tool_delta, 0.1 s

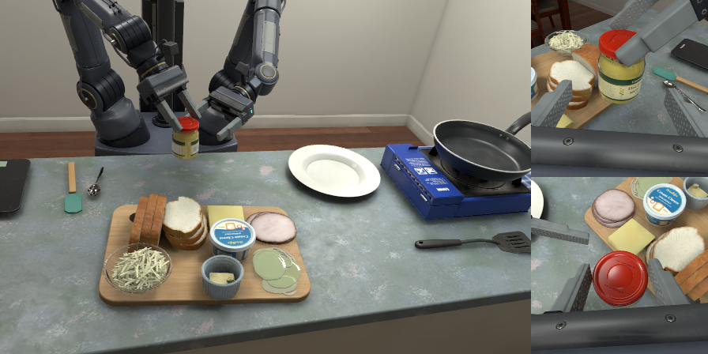R -117 523 967, 62 71 -34, -49 1 -87, 61. L -76 558 1016, -60 31 -74, -78 0 63, 100. Camera 744, 7 56 83, 99 -13 0

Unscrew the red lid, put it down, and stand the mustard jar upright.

R500500499500500500490 L500500506500500500500
